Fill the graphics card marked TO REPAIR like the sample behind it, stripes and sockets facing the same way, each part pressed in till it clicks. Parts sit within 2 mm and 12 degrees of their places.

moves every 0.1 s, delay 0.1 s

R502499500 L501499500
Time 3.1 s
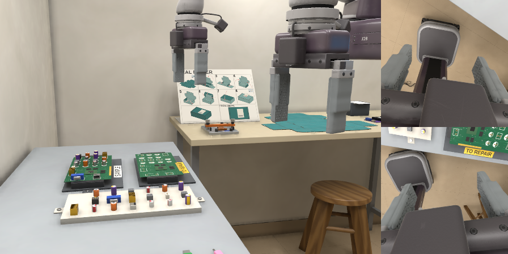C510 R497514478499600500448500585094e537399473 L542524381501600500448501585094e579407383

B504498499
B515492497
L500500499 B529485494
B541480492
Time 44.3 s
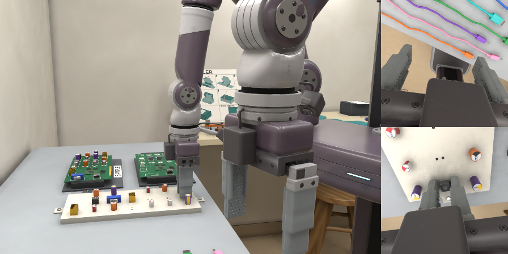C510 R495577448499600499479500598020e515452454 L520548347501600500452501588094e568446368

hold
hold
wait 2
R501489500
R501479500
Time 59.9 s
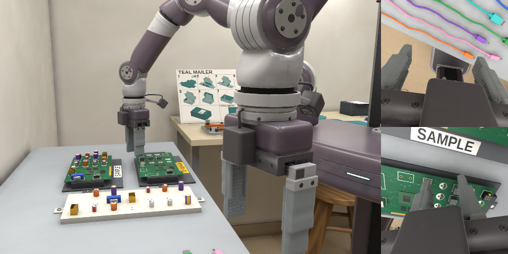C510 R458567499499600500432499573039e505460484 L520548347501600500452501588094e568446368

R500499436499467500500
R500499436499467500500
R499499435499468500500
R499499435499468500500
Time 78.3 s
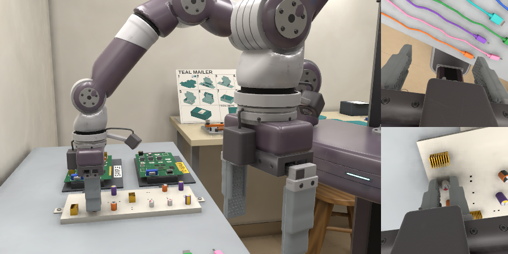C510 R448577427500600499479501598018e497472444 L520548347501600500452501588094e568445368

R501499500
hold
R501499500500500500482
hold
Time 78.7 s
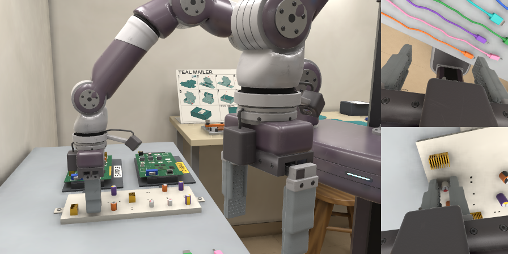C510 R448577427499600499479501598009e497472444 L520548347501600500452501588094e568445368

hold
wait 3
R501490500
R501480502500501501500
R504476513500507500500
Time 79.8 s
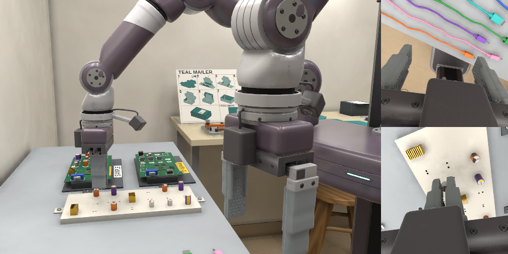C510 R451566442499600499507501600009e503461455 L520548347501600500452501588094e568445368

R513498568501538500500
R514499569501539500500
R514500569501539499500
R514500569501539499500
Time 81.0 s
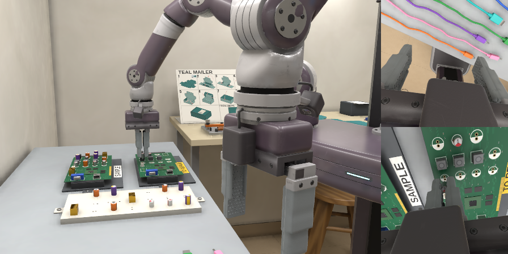C510 R463570508499600500598501521009e507461489 L520548347501600500452501588094e568446368

hold
hold
hold
R501503499
R501507499
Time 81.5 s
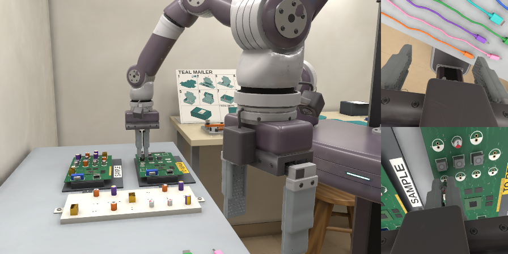C510 R463570508499600500598501522009e507462489 L520548347501600500452501588094e568446368

R501508499
R501508500
R501509500
R501509500
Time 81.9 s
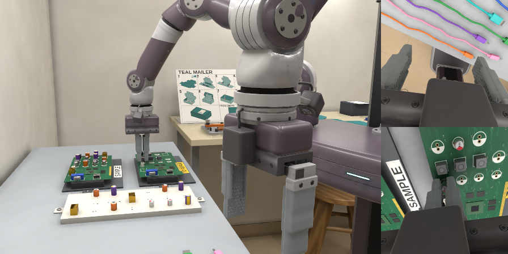C510 R463574508499600500598501522009e505464490 L520548347501600500452501588094e568445368

R501504500
R501499500
R501498500
hold
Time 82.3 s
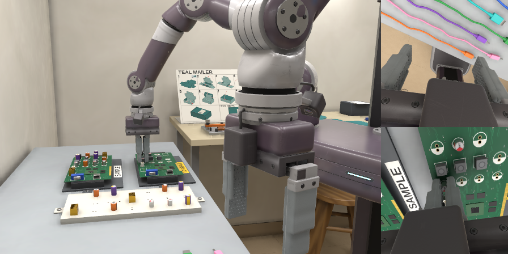C510 R463574508499600500598501522009e506464490 L520549347501600500452501588094e568446368

hold
R501498500500500500510
hold
hold
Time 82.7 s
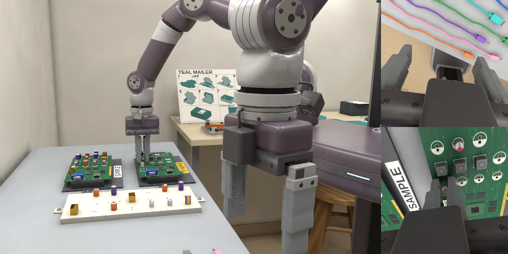C510 R463574508499600500598501522019e505464490 L520548347501600500452501588094e568446368

hold
R501497499
R501490499
R502483498
R504484488
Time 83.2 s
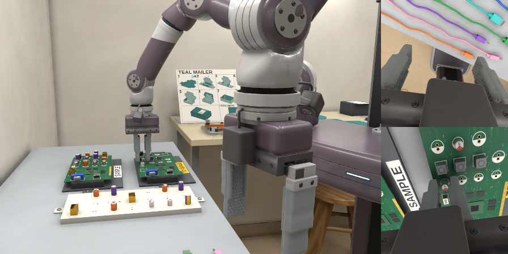C510 R463571508499600500598501522019e507461489 L520548347501600500452501588094e568446368

R506490475
R509495460
R511497449
R513498442
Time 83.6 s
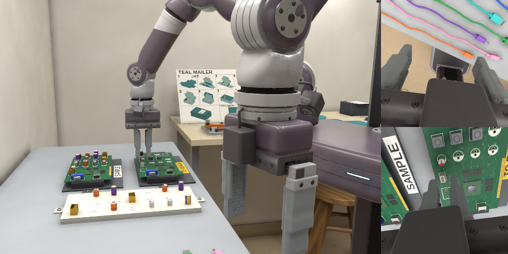C510 R466568494499600500598501522019e510456480 L520548347501600500452501588094e568446368

R514499438
R514499436
R514499436499501500500
R513499437
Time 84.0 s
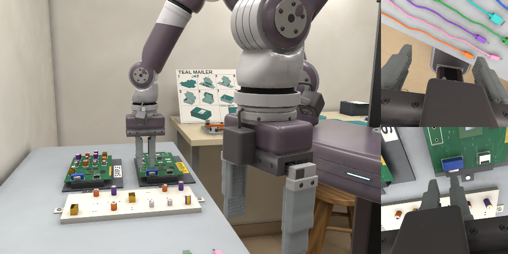C510 R471568468499600501598501521019e513453465 L520548347501600500452501588094e568446368

R513499438499500500500
R512501444
R511503452
R508506465
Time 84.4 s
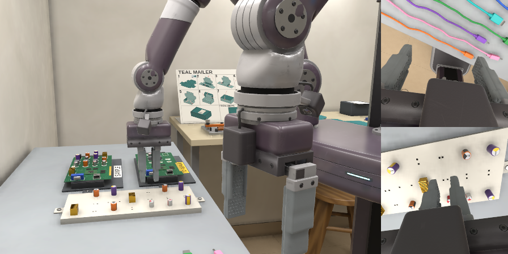C510 R476568442499600501598501521019e515453452 L520548347501600500452501588094e568446368

R505509477
R502506488
hold
R501499500
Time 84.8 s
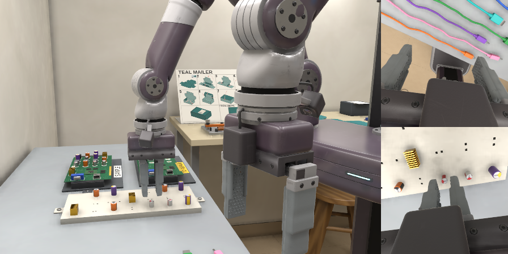C510 R478571433499600500598501521019e514455448 L520548347501600500452501588094e568445368

hold
R501501500
R500507500e493504498
R500513500e489507496 Le498500499
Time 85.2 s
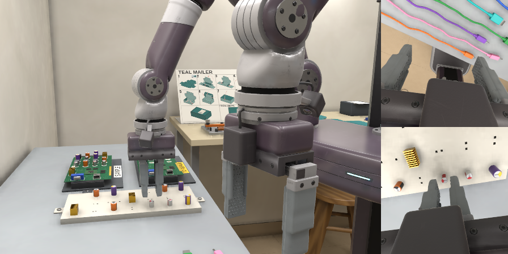C510 R478572433499600500598501521019e513456447 L520548347501600500452501588094e568445368

R500513500
R501509500
R502503501
R502500501
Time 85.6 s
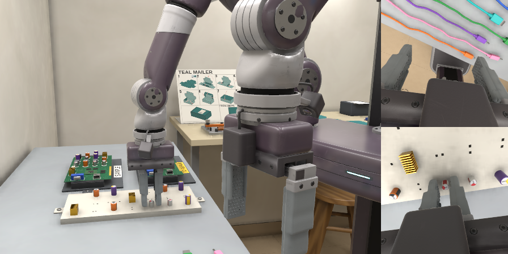C510 R478577433499600500598501521019e510458446 L520548347501600500452501588094e568445368

hold
hold
R500499500500500500481
hold
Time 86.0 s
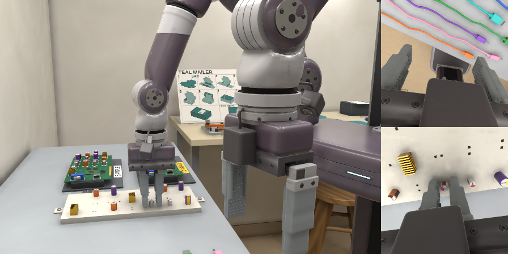C510 R478577434499600500598501521013e510458446 L520548347501600500452501588094e568445368

hold
hold
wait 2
R501490500
R501481502500499500500
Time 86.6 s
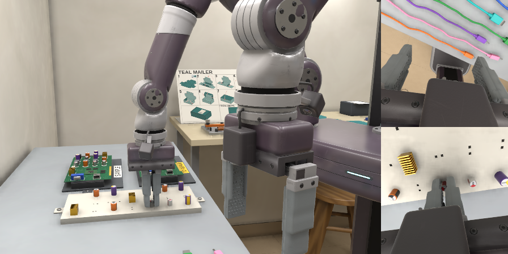C510 R478575434499600500598501521009e511457447 L520548347501600500452501588094e568445368

R502477513500493500500
R503479526500485500500
R503484542500476500500
R504490555501469500500
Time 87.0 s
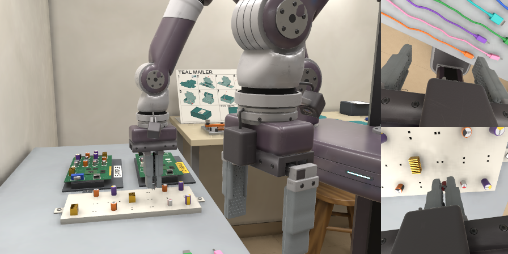C510 R478567444499600499591502542009e516451455 L520548347501600500452500588094e568445368

R504496563501464500500
R505499566501462500500
R505500567501461500500
R505500567502461500500
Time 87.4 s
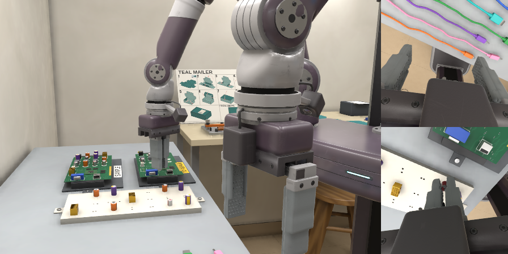C510 R480566472499600498555502583009e518449470 L520548347501600500452501588094e568445368

R505499568502461500500
R505500567502462500500
R505501560502466500500
R505504551502471500500
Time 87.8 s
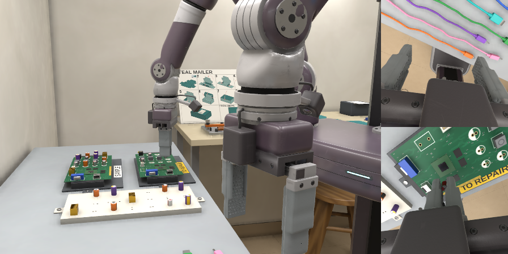C510 R482566500499600499503501600009e518451485 L520548347501600500452501588094e568445368

R503508537502478500500
R502512525501485500500
R502508513501492500500
R502503504
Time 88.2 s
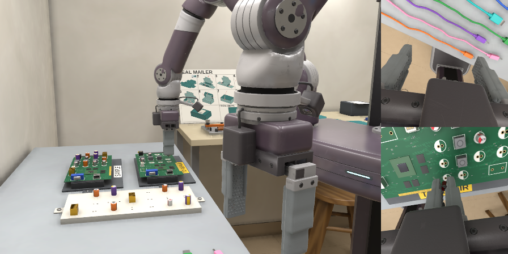C510 R482570512499600500479500598009e517455492 L520548347501600500452501588094e568445368

hold
hold
R500503499
R500507500
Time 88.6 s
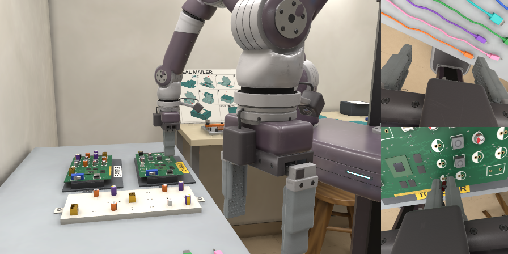C510 R482571512499600500479500598009e516455492 L520548347501600500452501588094e568445368

R501508500
R502508499
R501508499
R501508500
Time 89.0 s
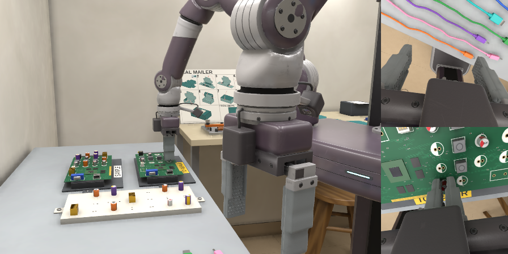C510 R482574512499600500479499598009e514457493 L520548347501600500452501588094e568445368

R501504500
R501500500
R501499499
hold
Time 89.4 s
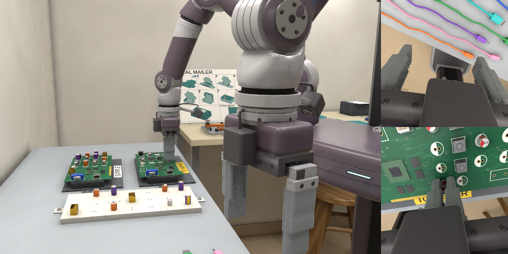C510 R482574512499600500479499598009e515457493 L520548347501600500452501588094e568445368

hold
hold
R501499500500500500510
hold
hold
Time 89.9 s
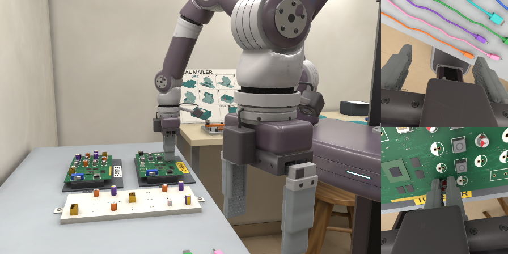C510 R482574512499600500479499598019e515457493 L520548347501600500452501588094e568445368

R501498499
R501497499
R501489500
R501482498
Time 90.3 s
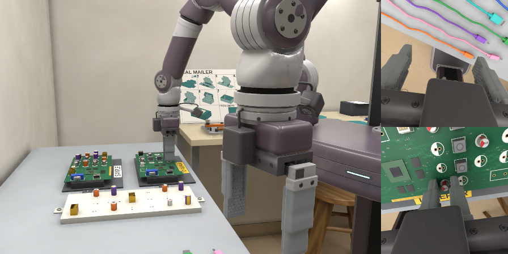C510 R482572512499600500479499598019e516456492 L520548347501600500452501588094e568445368

R502485487
R503491474
R504495459
R505497448
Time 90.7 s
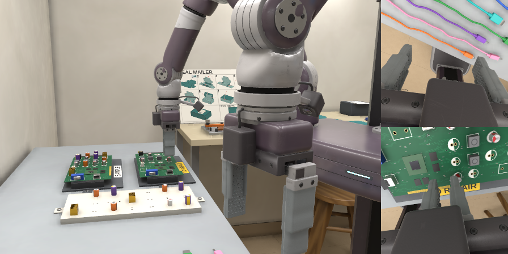C510 R483568501499600501479499598019e518452485 L520548347501600500452501588094e568445368

R506498440
R506499436
R506499435
R506499435
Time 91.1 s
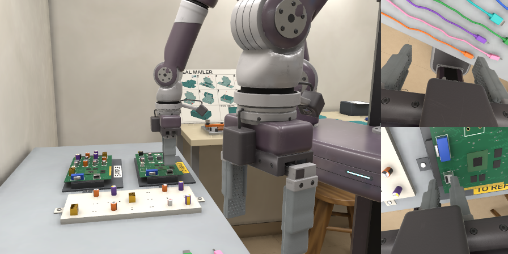C510 R485568474499600501479498598019e519449470 L520548347501600500452501588094e568445368

R506500435
R506500436
R505500442
R504502451
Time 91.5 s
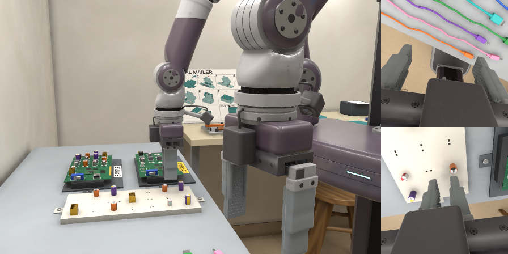C510 R487568447499600501479499598019e520449455 L520548347501600500452501588094e568445368

R503506464
R502509476
R502507488
R501502496
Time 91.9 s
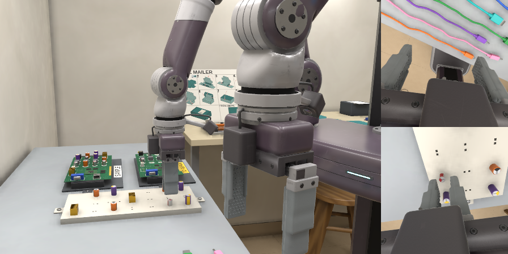C510 R488571436499600500479499598019e518452448 L520548347501600500452501588094e568445368

hold
hold
R500507500
R500514500
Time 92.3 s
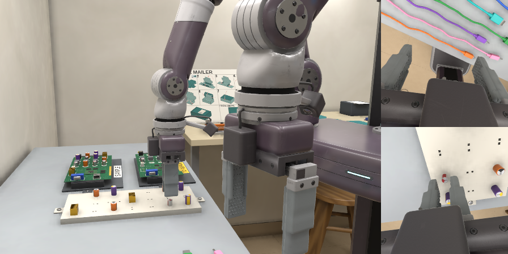C510 R488572436499600500479500598019e517453448 L520548347501600500452501588094e568445368

R501513500
R501508501
R501504501
hold
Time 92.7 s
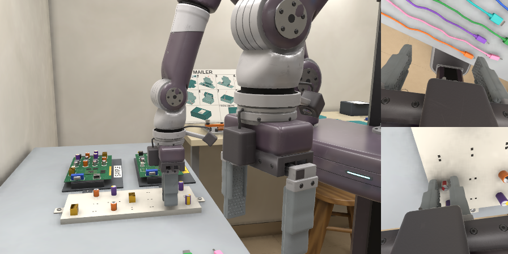C510 R487577436499600500479500598019e515456447 L520548347501600500452501588094e568445368

hold
R501499500500500501481
hold
hold
hold
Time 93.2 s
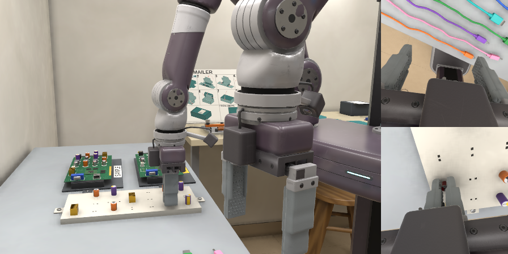C510 R488577436499600500479500598009e515456447 L520548347501600500452501588094e568445368

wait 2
R500490500
R500481502
R500477512
R498479525500500499500
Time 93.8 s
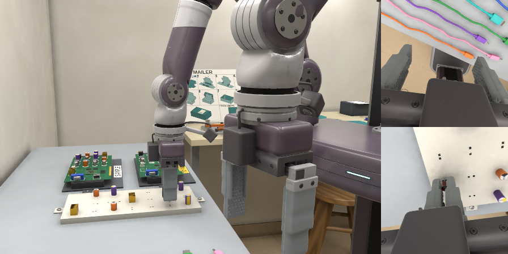C510 R487571436498600500479500598009e519451450 L520548347501600500452501588094e568445368

R494484540
R493491552
R492496560
R491499563
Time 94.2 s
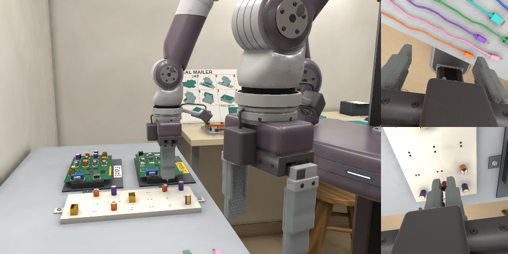C510 R484566455499600499479501598009e520448463 L520548347501600500452501588094e568445368

R491500565
R491499565
R491499565
R491500563
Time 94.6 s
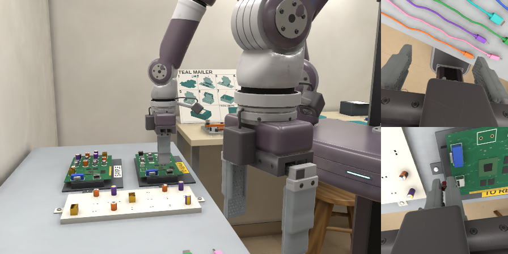C510 R480565483499600499479501598009e518450477 L520548347501600500452501588094e568445368

R493502557
R494504549
R495508536
R498512524
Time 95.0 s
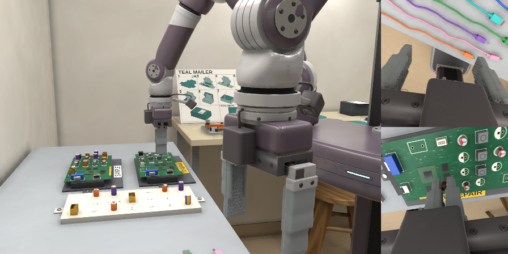C510 R477567506499600499479501598009e515455489 L520548347501600500452501588094e568445368

R499508512
hold
hold
R502499499
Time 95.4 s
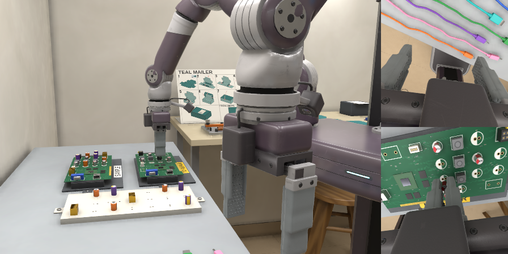C510 R476570510499600500479500598009e514457491 L520548347501600500452501588094e568445368

hold
hold
R501504500
R501507500
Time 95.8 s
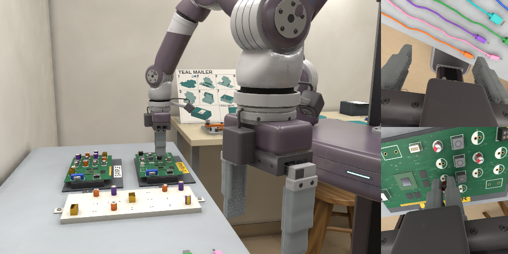C510 R476571510499600500479500598009e513457491 L520548347501600500452501588094e568445368

R501508500
R501507500
R501508500
R501508500
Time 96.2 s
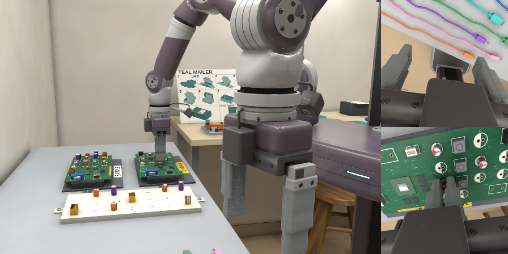C510 R476574510499600500479500598009e511459492 L520548347501600500452501588094e568445368

R501504500
R501499500
hold
R501498500
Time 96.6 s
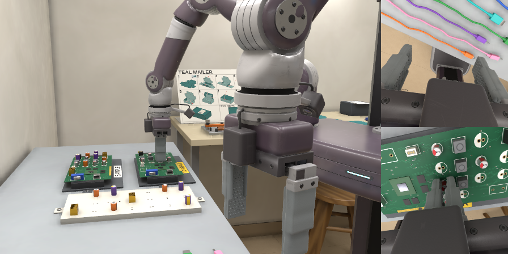C510 R476574510499600500479500598009e512459492 L520548347501600500452501588094e568445368

hold
hold
R501498500500500500510
R501498500500500500509
hold
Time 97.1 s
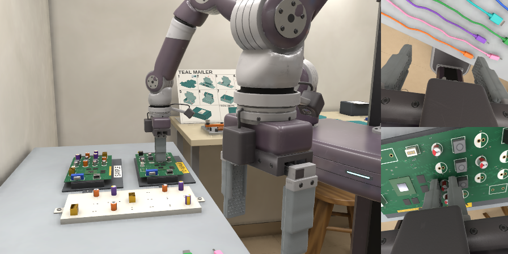C510 R476574511499600500479500598018e512459492 L520548347501600500452501588094e568445368

hold
R501494499
R501485499
R499483494
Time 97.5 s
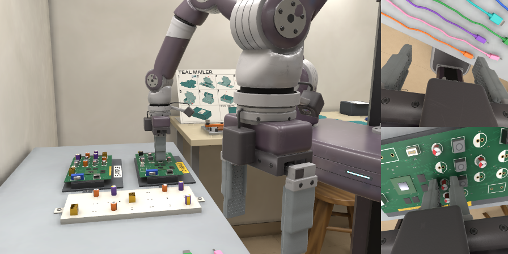C510 R476571510499600500479500598018e513457491 L520548347501600500452501588094e568445368

R494487483
R488493468
R482496455
R478497446
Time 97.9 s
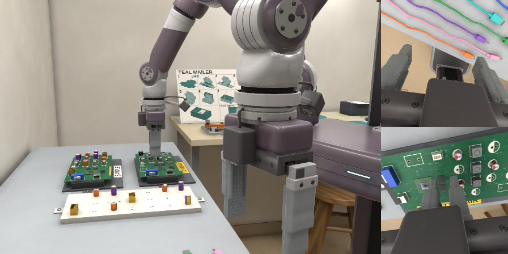C510 R470568498499600501479499598018e511455483 L520548347501600500452501588094e568445368

R475498441
R474499439
R474499439
R474499439
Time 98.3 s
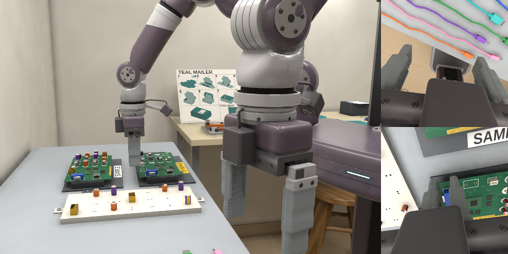C510 R459567472500600501479499598018e505458469 L520548347501600500452501588094e568445368

R474499438
R474500438
R473499438
R475500442
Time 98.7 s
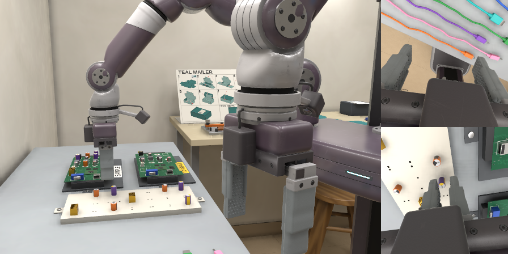C510 R447567445500600500479499598018e499465455 L520548347501600500452501588094e568445368

R479501449
R483504459
R488508472
R493508484
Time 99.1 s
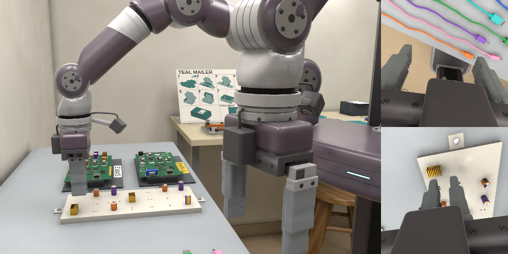C510 R439570427500600500479500598018e495473445 L520548347501600500452501588094e568445368

R498504493499500501500
hold
hold
hold
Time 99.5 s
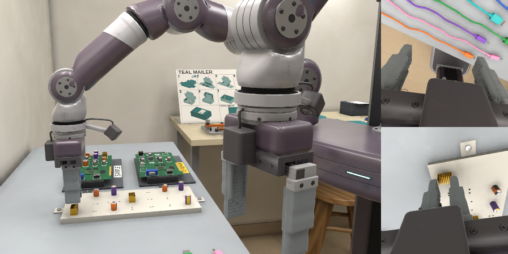C510 R439571425499600499479500598018e494475444 L520548347501600500452501588094e568445368

R500500501500500500513
hold
R501499500
hold
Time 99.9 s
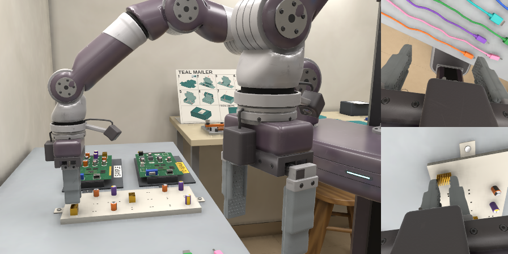C510 R438571425499600499479500598018e494475444 L520548347501600500452501588094e568445368

hold
hold
R501503500
R501510500
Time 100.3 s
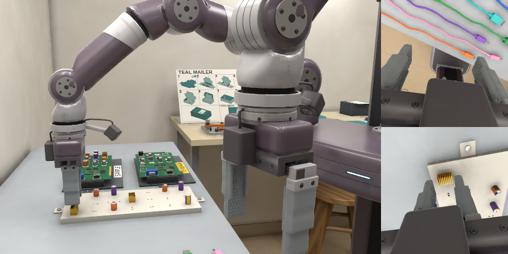C510 R439572425499600499479500598031e494475444 L520548347501600500452501588094e568445368

R501513500
R501511501
R501506501
hold
